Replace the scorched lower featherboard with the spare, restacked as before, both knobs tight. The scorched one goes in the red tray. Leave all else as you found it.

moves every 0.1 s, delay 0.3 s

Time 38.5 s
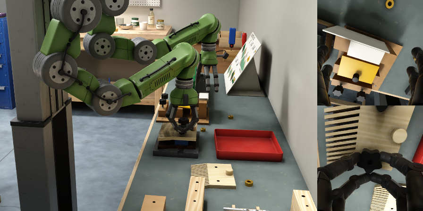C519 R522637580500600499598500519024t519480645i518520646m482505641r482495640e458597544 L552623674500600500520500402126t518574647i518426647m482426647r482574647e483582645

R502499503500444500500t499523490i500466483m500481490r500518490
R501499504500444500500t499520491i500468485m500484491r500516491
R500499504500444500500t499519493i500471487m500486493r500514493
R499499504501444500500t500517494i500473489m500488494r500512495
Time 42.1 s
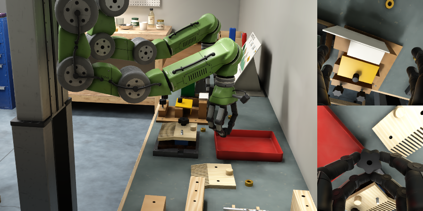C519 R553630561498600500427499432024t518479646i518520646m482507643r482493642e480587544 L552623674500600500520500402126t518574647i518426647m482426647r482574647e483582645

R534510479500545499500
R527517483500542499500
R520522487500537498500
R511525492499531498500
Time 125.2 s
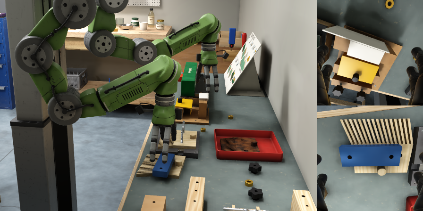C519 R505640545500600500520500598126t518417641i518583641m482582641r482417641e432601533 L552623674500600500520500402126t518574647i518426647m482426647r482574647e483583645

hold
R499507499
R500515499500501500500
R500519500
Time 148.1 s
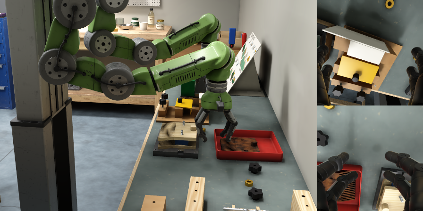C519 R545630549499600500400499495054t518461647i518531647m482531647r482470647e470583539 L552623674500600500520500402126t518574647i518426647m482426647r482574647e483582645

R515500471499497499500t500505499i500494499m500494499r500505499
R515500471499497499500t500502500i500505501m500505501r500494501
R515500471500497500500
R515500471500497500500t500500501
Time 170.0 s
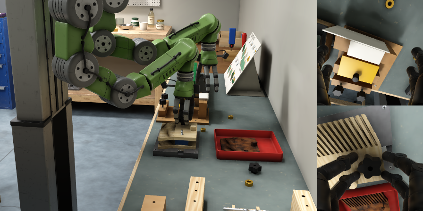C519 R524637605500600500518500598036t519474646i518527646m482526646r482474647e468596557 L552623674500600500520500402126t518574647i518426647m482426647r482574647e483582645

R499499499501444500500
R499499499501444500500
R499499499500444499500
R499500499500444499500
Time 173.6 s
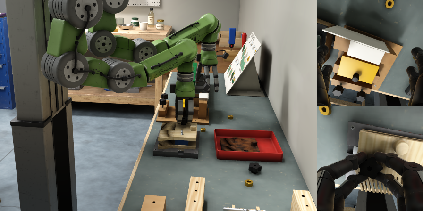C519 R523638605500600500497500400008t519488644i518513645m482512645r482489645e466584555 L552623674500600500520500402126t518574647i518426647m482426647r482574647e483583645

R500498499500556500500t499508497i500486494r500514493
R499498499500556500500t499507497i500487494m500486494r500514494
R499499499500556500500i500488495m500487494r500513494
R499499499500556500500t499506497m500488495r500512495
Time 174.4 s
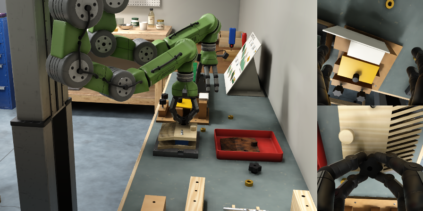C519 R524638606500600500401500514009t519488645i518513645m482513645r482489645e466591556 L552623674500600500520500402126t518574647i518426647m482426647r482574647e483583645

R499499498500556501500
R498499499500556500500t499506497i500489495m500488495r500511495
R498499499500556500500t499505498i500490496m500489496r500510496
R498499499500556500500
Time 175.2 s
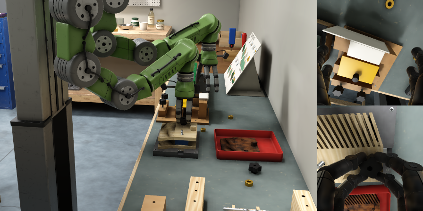C519 R524638605500600500524500597010t519488645i518513645m482513646r482488645e468598557 L552623674500600500520500402126t518574647i518426647m482426647r482574647e483583645

R498499499500556500500
R498499500500552500500i500490496m500489496r500510496
R498499500500533500500
R498498500500512500500
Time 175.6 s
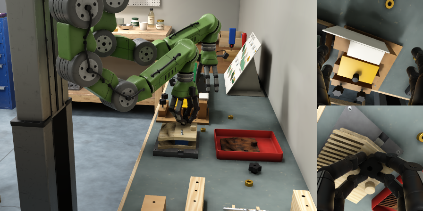C519 R524638605500600500588500548010t519488645i518513645m482513646r482489645e468599557 L552623674500600500520500402126t518574647i518426647m482426647r482574647e483583645

hold
hold
Rt499503499i500493497m500492497r500508497
Rt499497500i500500499m500500499r500499499
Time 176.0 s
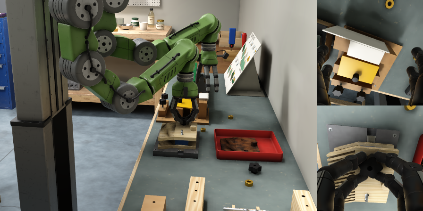C519 R524638605500600500600500499010t519487645i518513645m482513646r482488645e469601558 L552623674500600500520500402126t518574647i518426647m482426647r482574647e483583645

Rt499489501i500509501m500509500r500489501
R498499500500498500500t499487501i500512501m500512501r500486501
Rt499487502i500513501m500513501r500485502
R498499499500497500500t500493501i500507501m500507501r500488501
R499499499500488500500t500499500i500502500r500496500
R500500499500477500500t500501500r500501500
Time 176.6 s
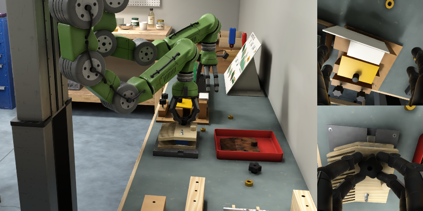C519 R524637605500600500600500500025t519479646i518520646m482520646r482482646e469601558 L552623674500600500520500402126t518574647i518426647m482426647r482574647e483583645

R500500499500462500500r500502500
R499499498500450500500
R499499499501445500500
R499499499501444500500
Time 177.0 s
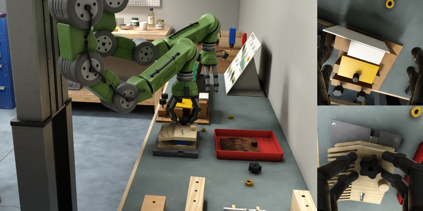C519 R524637606500600500598500518037t518473647i518526647m482526647r482472646e469600558 L552623674500600500520500402126t518574647i518426647m482426647r482574647e483583645

R499500499500444500500
R499499499500444500500
R498499499500444500500
R499499499500444499500
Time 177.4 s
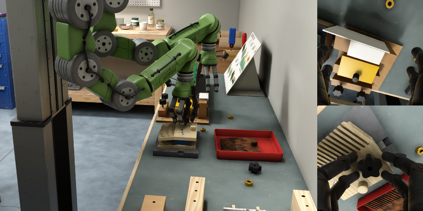C519 R524637605500600500557500582036t518474647i518526646m482526647r482473647e468598557 L552623674500600500520500402126t518574647i518426647m482426647r482574647e483583645

R499500499500445499500
R499499500500445500500
R498499499500444500500
R499499499500444500500
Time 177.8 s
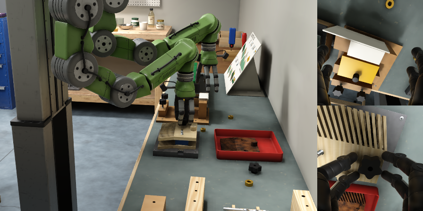C519 R524637605500600500477500597036t518474647i518526646m482526647r482473647e467595556 L552623674500600500520500402126t518574647i518426647m482426647r482574647e483583645

R499500499500444500500
R499499500500444500500
R499500499500444500500
R499500499500444500500
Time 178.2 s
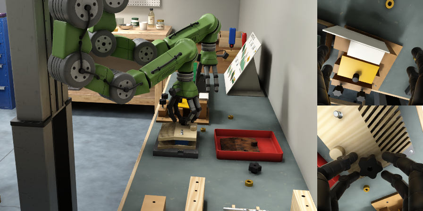C519 R524637605500600500413500548036t518474647i518526646m482526647r482473647e467592556 L552623674500600500520500402126t518574647i518426647m482426647r482574647e483583645

R499499499501444499500
R498499499501444499500
R498499499500444500500
R499499499500445500500
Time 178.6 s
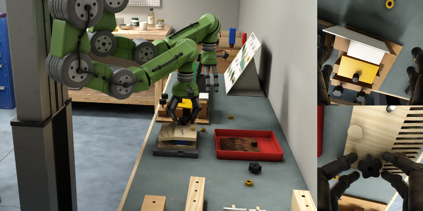C519 R524638605499600499406499467036t518474647i518526646m482526647r482473647e467588556 L552623674500600500520500402126t518574647i518426647m482426647r482574647e483583645

R499499499500445500500
R499500499500444500500
R499500499500444500500
R499499499501444500500
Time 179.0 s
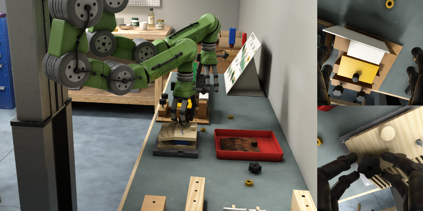C519 R524637605500600500461500408036t518474647i518526646m482526647r482473647e466585555 L552623674500600500520500402126t518574647i518426647m482426647r482574647e483583645

R499499499501444500500
R499499499500448499500
R499499499500467499500e500493500
hold
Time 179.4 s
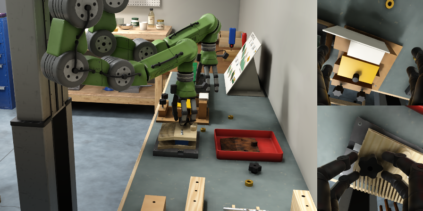C519 R524638605500600500542500409036t518474647i518526646m482526647r482473647e466581555 L552623674500600500520500402126t518574647i518426647m482426647r482574647e483583645

hold
hold
Rt500503500i500498500m500497500r500503500
Rt500509500i500492500m500491500r500508500
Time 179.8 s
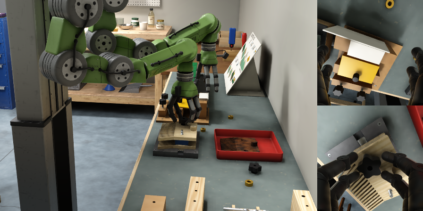C519 R524637605500600500581500441036t518474647i518526646m482526647r482473647e465579555 L552623674500600500520500402126t518574647i518426647m482426647r482574647e483583645

R498500499500501500500t500512500i500488500m500488500r500512500
Rt500504499i500494499m500494499r500506499
Rt500513495i500481493m500481493r500519493
R499499500500502500500t500517492i500474488m500475488r500524488
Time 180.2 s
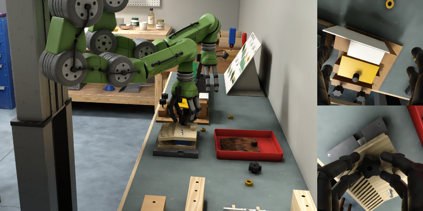C519 R524637605500600500580500440027t518479647i518522647m482522647r482478647e465579555 L552623674500600500520500402126t518574647i518426647m482426647r482574647e483583645

R499499500500512500500
R499498499500524500500t500515493r500521490
R499498499500538500500t500516493i500478490m500480491r500522490
R499498499500549500500t500515494i500479491m500481492r500521491
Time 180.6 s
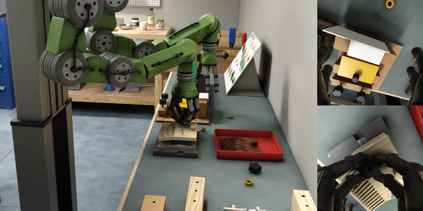C519 R524638605500600500578500437011t519487645i518514645m482511644r482487644e465579555 L552623674500600500520500402126t518574647i518426647m482426647r482574647e483583645

R499498499500555499500t500515493i500478490m500480491r500522490
R499498499500556499500t499516492i500476489m500478489r500524488
R499498499500556500500t499518492i500475488m500477489r500525488
R499499499500556500500t499517492i500476488m500478489r500523488
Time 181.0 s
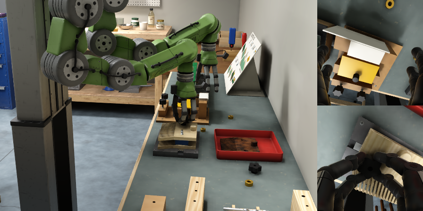C519 R524638605500600500528500404010t519487645i518514645m482511645r482488645e466581555 L552623674500600500520500402126t518574647i518426647m482426647r482574647e483583645

R499499499500557500500t500516493i500478490m500481491r500522490
R499499499500556500500t500514494i500480491m500482492r500520491
R499499499500556500500t500513494i500482492m500484492r500518492
R499499499500556500500t499512495i500483493m500485494r500517493
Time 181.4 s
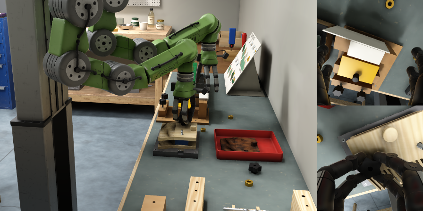C519 R524638606500600500447500415010t519487645i518513645m482511645r482488645e466585555 L552623674500600500520500402126t518574647i518426647m482426647r482574647e483583645

R499499499500556500500t499511495i500484493m500487494r500515493
R499499499500556500500t499511496i500485494r500515494
R498499499500556500500t500510496i500486494m500488495r500514494
R498499499500556500500i500487495m500488495r500513495e501505501
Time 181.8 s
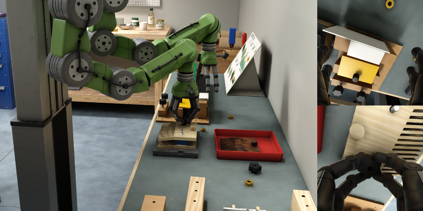C519 R524638606500600500402500482010t519487646i518514645m482511645r482487645e466589556 L552623674500600500520500402126t518574647i518426647m482426647r482574647e483583645

R498499499500556500500t500509496i500488495m500489496
R498499499500556500500i500489496m500490496r500512495
R498499499500556501500m500491496r500511495
R499499499500556501500t499508496i500490496
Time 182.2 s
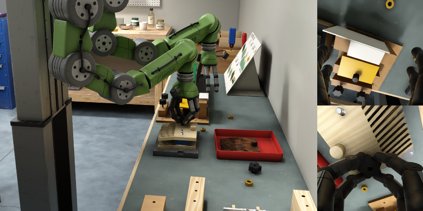C519 R524638605500600500421500561011t519487646i518514646m482512645r482487645e467593556 L552623674500600500520500402126t518574647i518426647m482426647r482574647e483583645

R498499499500556500500t499508497m500492497r500510496
R498499499500556500500r500511496
R499499500500556500500t500509496i500488495m500489495r500512495
R499499500500556500500
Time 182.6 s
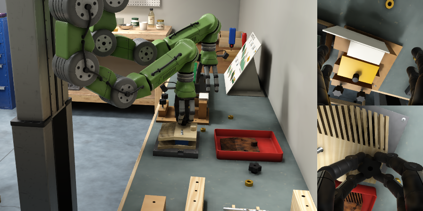C519 R524638605500600500492500600011t519487646i518514646m482512645r482487645e468596557 L552623674500600500520500402126t518574647i518426647m482426647r482574647e483583645

R499499499500556500500t500509496m500490496e501502501 Le501501500
R499499499500556500500
R499499500500556500500
R499499500500552500500t500510496i500487495m500489496r500513495
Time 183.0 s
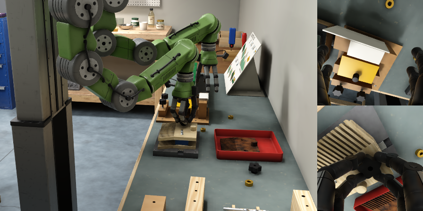C519 R524638605500600500569500572011t519487646i518514646m482512645r482487645e468599557 L552623674500600500520500402126t518574647i518426647m482426647r482574647e483583645

R499499499500533500500
R499499499500512500500
Rt499508497i501490496m501491497r501511496
Rt499506498i501492498m501494498r501508497
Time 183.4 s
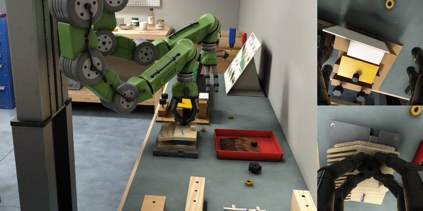C519 R524638605500600500600500504011t519487646i518514646m482512645r482487645e469601558 L552623674500600500520500402126t518574647i518426647m482426647r482574647e483583645

Rt499504498i500494498m500496498r500506497
Rt500502499i500498499m500498499r500502499
Rt501500500i500500499m500500499r500499500
Rt500499500i500501500m500501500
R499499500501499499500t500498500i500502500m500502500r500499500
Rt500498500i500502500m500503500r500498500
R499499499500497500500t500494500i500507500m500508501r500494500
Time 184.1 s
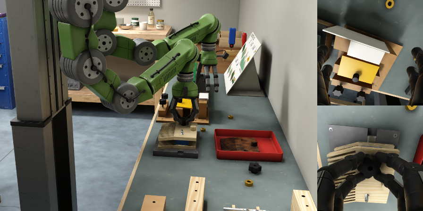C519 R524638605500600500600500499013t519486646i518515646m482513645r482486646e469601558 L552623674500600500520500402126t518574647i518426647m482426647r482574647e483583645

R499499500500488500500t500491500i500512500m500514501r500488500
R500499500500477500500i500514501m500516502r500490501
R499499500500462500500t500495500i500511501m500515501r500494501
R499500499500450500500i500502501m500505501
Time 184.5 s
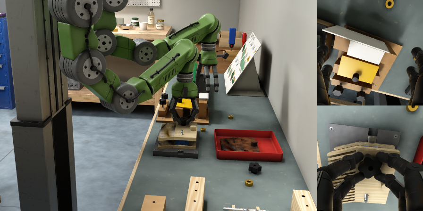C519 R523638605500600500600500502018t519483646i518517646m482514645r482484646e469601558 L552623673500600500520500402126t518574647i518426647m482426647r482574647e483583645

R499500498500445500500i500498500m500499500
R499499498500444500500i500496500m500496500
R498499499500444500500
R499499500500445500500
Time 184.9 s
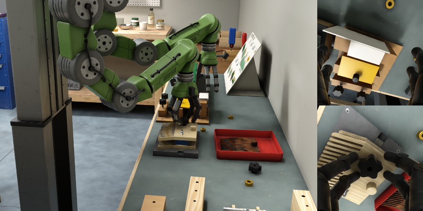C519 R524638606500600500580500561038t519475646i518529647m482530647r482474647e468600557 L552623674500600500520500402126t518574647i518426647m482426647r482574647e483583645

R499500500500444500500
R499500499500444500500
R498499499501444500500
R499499499501444500500
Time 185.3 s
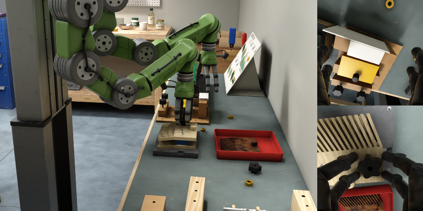C519 R524638606500600500509500600035t519474646i518526647m482527647r482474647e468597557 L552623674500600500520500402126t518574647i518426647m482426647r482574647e483583645

R499499499500444499500
R499499499500444499500
R499499499500445500500
R499500499500444500500
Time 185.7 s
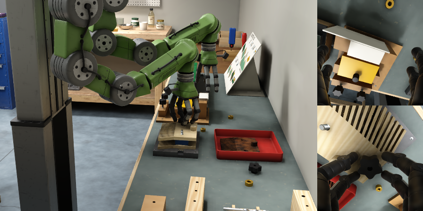C519 R524638606499600500432499573035t519474646i518526647m482527647r482474647e467594556 L552623674500600500520500402126t518574647i518426647m482426647r482574647e483583645

R499500499500444500500
R498499499500444500500
R499499499500444499500
R499499499501444500500
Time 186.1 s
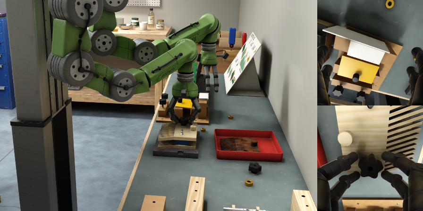C519 R524638605500600500400500498035t519474646i518526647m482527647r482474647e467591556 L552623674500600500520500402126t518574647i518426647m482426647r482574647e483583645

R498499499500444500500
R499499499500444500500
R499499500500444500500
R499500499501444500500
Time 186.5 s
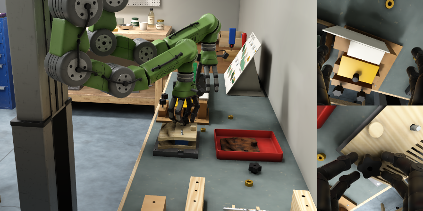C519 R524638605500600500434499425035t519474646i518526647m482527647r482474647e466587556 L552623674500600500520500402126t518574647i518426647m482426647r482574647e483583645

R499500499501444500500
R499499499500444499500
R499499499500445499500
R499499499500448500500
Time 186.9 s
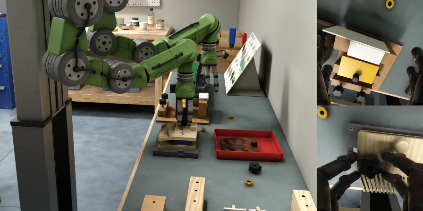C519 R524638605500600500512500401035t519474646i518526647m482527647r482474647e466584555 L552623674500600500520500402126t518574647i518426647m482426647r482574647e483583645

R499499499500467500500
hold
hold
hold
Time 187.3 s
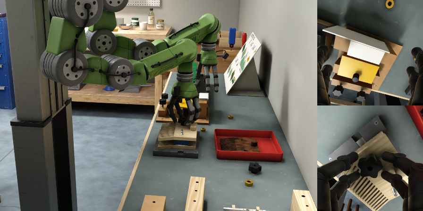C519 R524638605500600500578499437035t519474646i518526647m482527647r482474647e465581555 L552623674500600500520500402126t518574647i518426647m482426647r482574647e483583645

R499499499500497500500t500505500i500494500m500494500r500506500
R499499499500494500500t500510500i500489500m500488500r500511500
Rt500506501i500495500m500494500r500505500
Rt500507498i500488496m500488496r500512496
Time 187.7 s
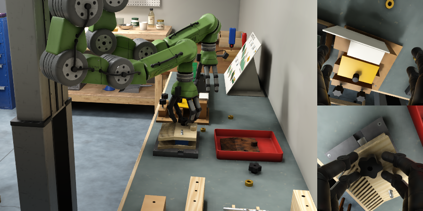C519 R524638605500600500581499441035t519475646i518526647m482526647r482474647e465580555 L552623674500600500520500402126t518574647i518426647m482426647r482574647e483583645

Rt499518492i500473488m500473488r500527488
R499500499500504500500t499528485i500462478m500462478r500539477
R498499500501520500500i500465479m500465479r500535479
R498499500501538500500t499521488i500468480m500468480r500533480
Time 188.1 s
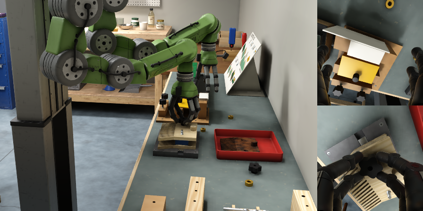C519 R524638605500600500583499445015t519483646i518515645m482515645r482484645e465580555 L552623674500600500520500402126t518574647i518426647m482426647r482574647e483583645

R498498500500549500500t499518491i500470483m500471483r500530483
R498498500500554500500t499517492i500472485m500473485r500528485e501503501 Le501501500
R498498500500556500500t499516493i500474486m500474486r500527486
R499498500500556500500t499514493i500475487m500476487r500525487
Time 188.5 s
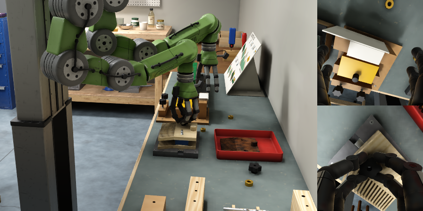C519 R524638605500600500557500418006t520490643i518511644m482511644r482489644e465582555 L552623673500600500520500402126t518574647i518426647m482426647r482574647e483583645

R499499500500557500500t498513493i500477488m500478488r500523488
R499499500500557499500t498511495i500479490m500480490r500521490
R499499500500556499500t498510495i500481491m500481491r500520491
R500499500500556500500t499509496i500482492m500482492r500518492
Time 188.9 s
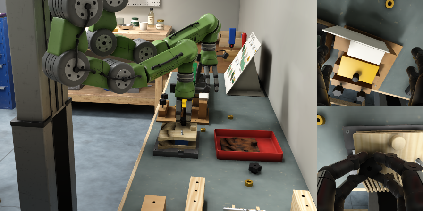C519 R523638605499600500478499402005t520490644i518512644m482511644r482489644e466584555 L552623674500600500520500402126t518574647i518426647m482426647r482574647e483583645

R500499500500556500500t499509496m500483492
R500499500500556500500t499508496i500483492m500484492r500517492
R500499499500556500500t499507496i500484493m500485493r500516493
R500499499500556500500i500485493r500515493
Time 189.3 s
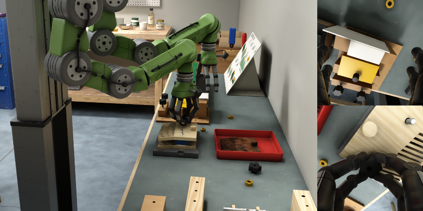C519 R523638605500600500413500451006t520490644i518512645m482512645r482488645e466588555 L551623674500600500520500402126t518574647i518426647m482426647r482574647e483583645

R500499499500556500500t498507497i500486494m500486494
R500499499500556500500i500485493
R500499498500556500500t499508497i500484493m500484493r500516493
R499499498500556500500
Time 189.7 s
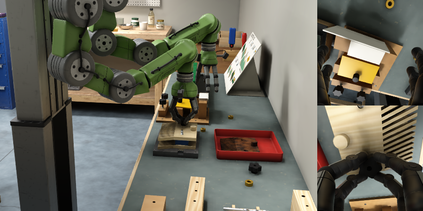C519 R523638606500600500405500532007t520489644i518512645m482512645r482488645e467592556 L552623674500600500520500402126t518574647i518426647m482426647r482574647e483583645

R499499498499551500500
R499499498500545500500i500485493m500485493r500515493
R499499498500540500500
R498499498500537500500t499507497i500487494m500487494r500514494
